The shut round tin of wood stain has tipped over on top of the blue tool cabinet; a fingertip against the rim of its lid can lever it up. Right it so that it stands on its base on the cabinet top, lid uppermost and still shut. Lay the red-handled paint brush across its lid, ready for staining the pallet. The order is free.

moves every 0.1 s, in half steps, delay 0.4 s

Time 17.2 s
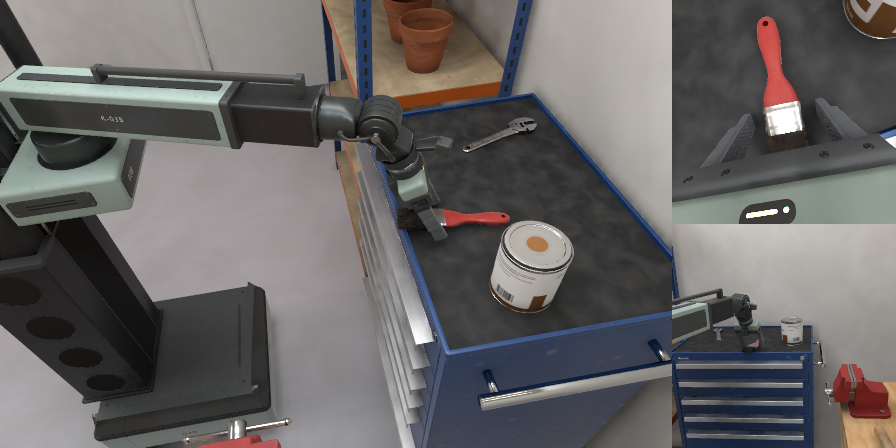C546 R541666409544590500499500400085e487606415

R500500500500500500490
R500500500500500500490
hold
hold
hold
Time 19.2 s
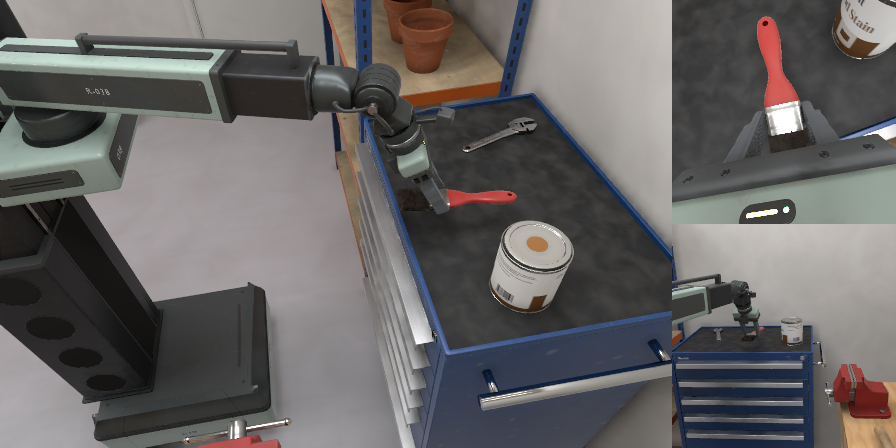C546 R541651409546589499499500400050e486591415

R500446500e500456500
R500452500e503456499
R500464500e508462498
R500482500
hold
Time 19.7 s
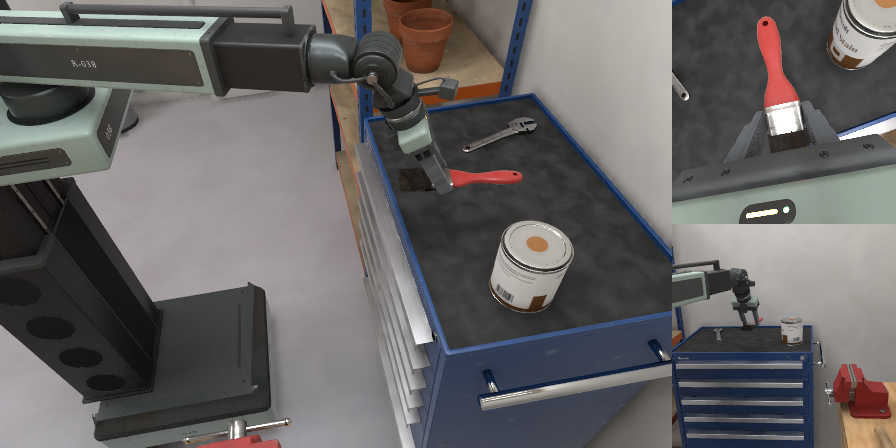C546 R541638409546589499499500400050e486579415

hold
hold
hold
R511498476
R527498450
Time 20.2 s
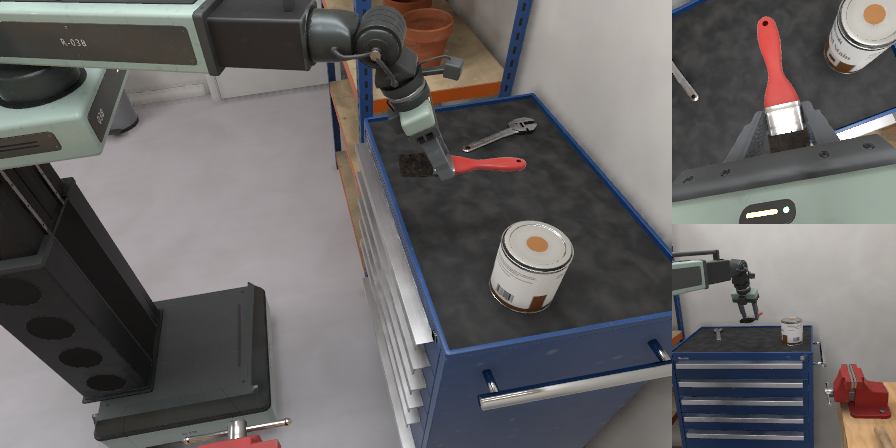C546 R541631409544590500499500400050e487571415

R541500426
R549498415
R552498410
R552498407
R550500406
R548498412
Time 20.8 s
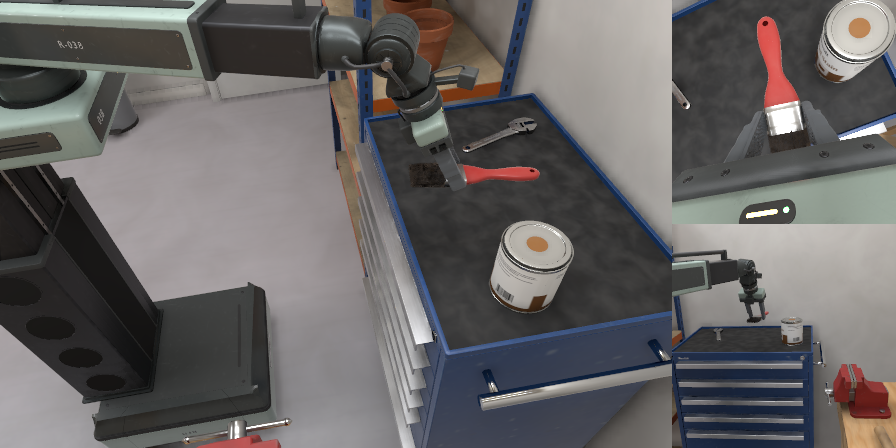C546 R548632398543590500499500400050e496571403

R540498428
R527498446
R515498471
hold
hold
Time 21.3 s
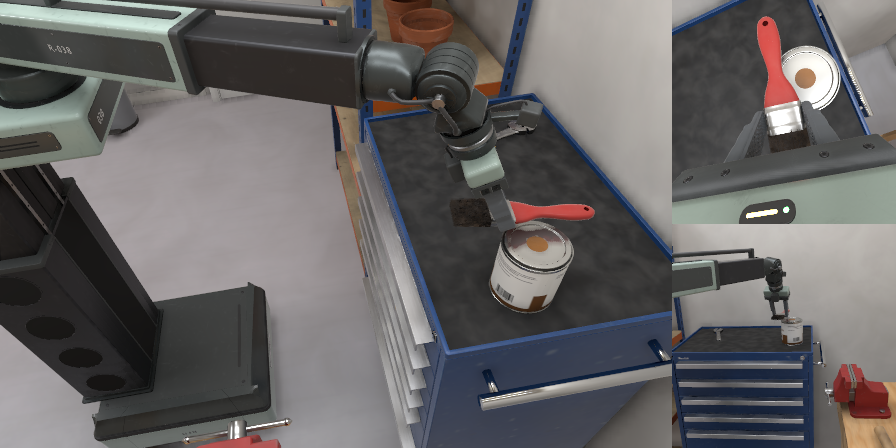C546 R561631376543590500499500400050e508571385

hold
hold
R500502500
R500510500e498510499
R500520500e498522499
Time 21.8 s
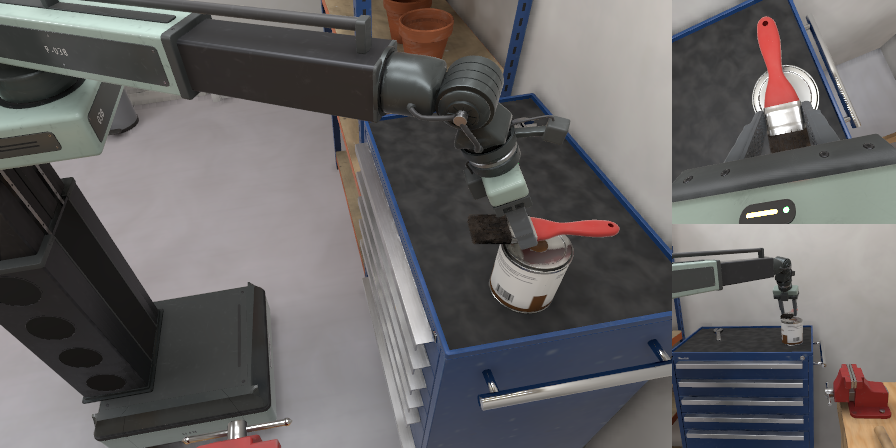C546 R565631369544590499499500400050e512571379

R500528500e498528499
R500522500e498524499
hold
hold
hold
hold
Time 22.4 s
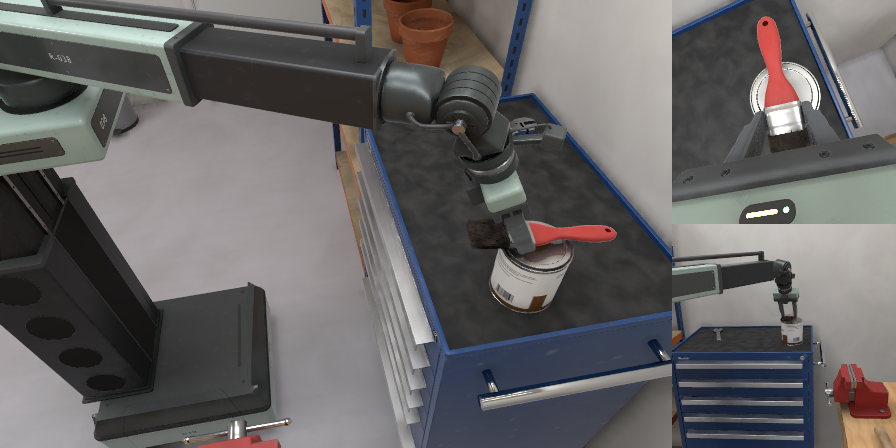C546 R565635369544590499499500400050e512575379

R500500500500500500518
hold
hold
hold
hold
R500494500500500493500
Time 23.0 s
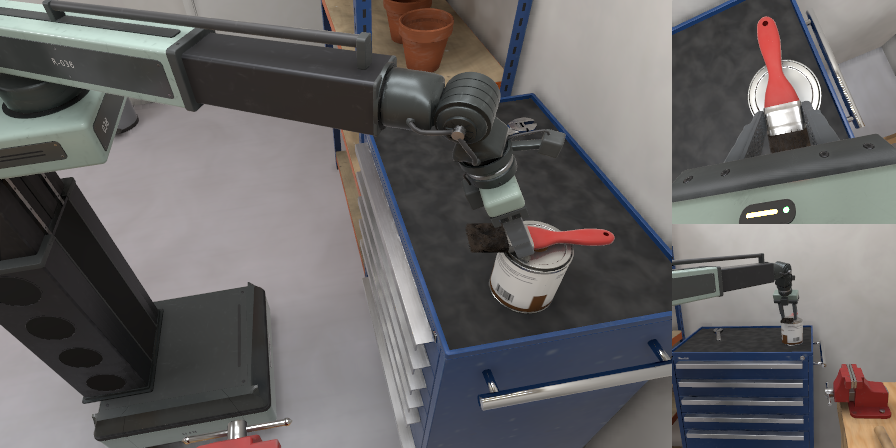C546 R565636369544590499499500400055e512576379

R497486501499500487540
R493478500499500480540
R490470500500500476512
R484464501499500473500
R480460501499500473500
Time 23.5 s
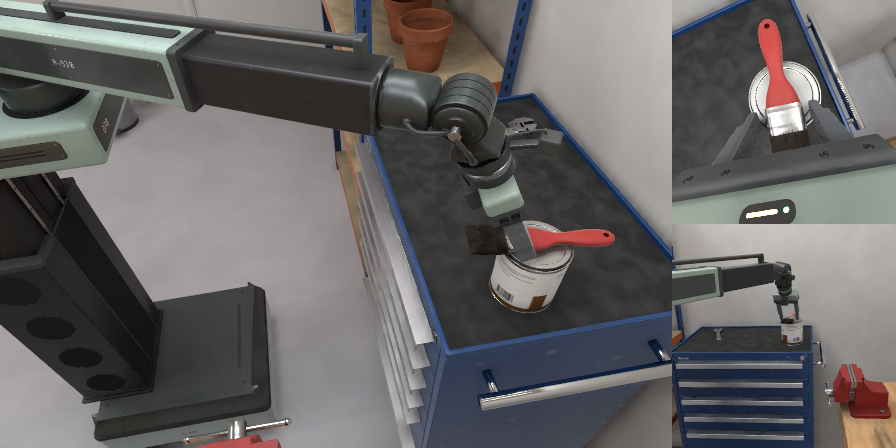C546 R565636369547589499499500400082e511576379

R473456501500500471500
R468454500500500471500
R470460501499500477500
R477470501500500483500
R487482501
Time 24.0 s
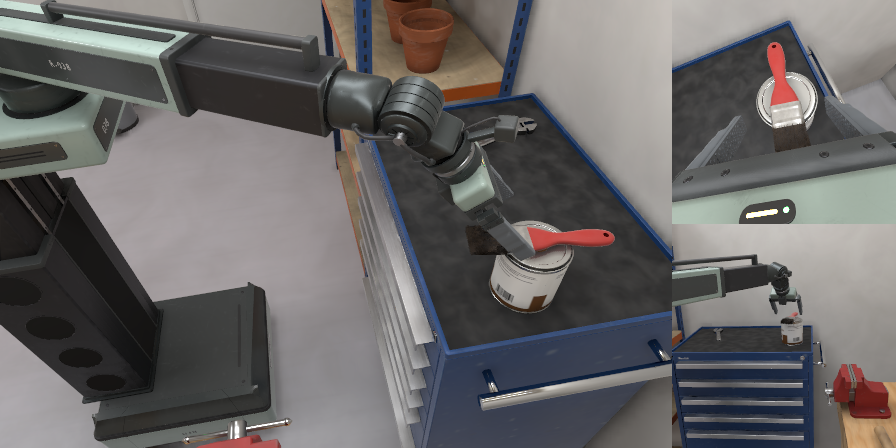C546 R561627369565576499499500400110e496576380

R496492499501500496500
hold
hold
hold
hold
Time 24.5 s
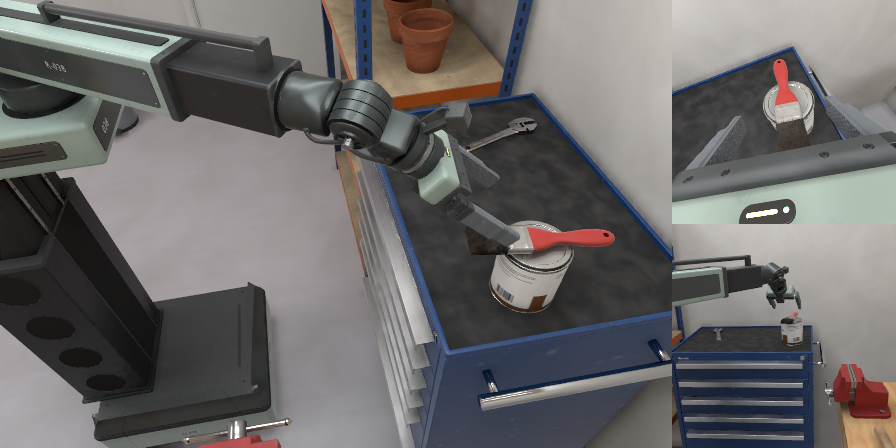C546 R554619369577564499499500400110e481576381

hold
hold
hold
hold
hold
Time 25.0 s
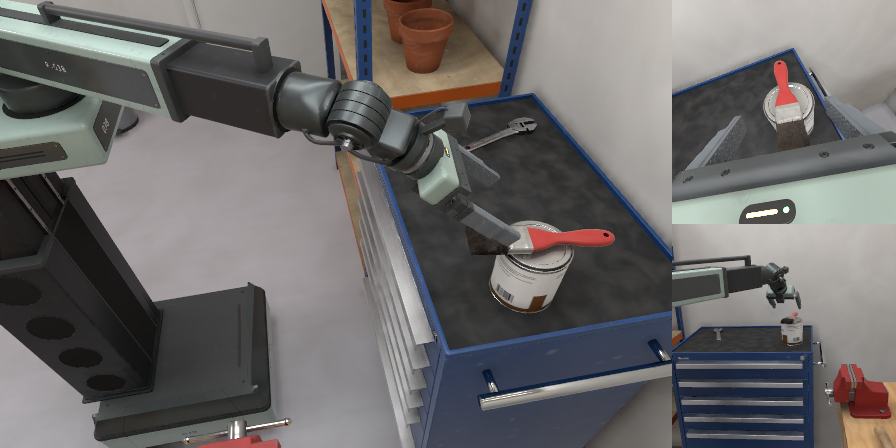C546 R555619369577564499499500400110e481576381

hold
hold
hold
hold
hold
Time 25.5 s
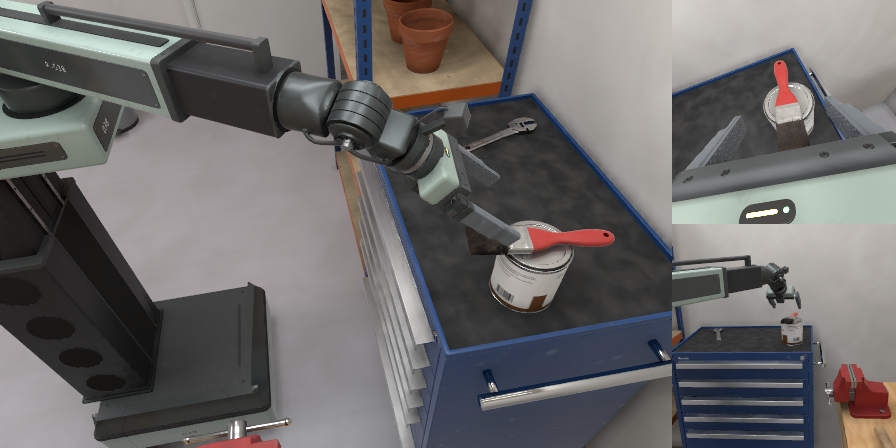C546 R555619369577564499499500400110e481576381

done
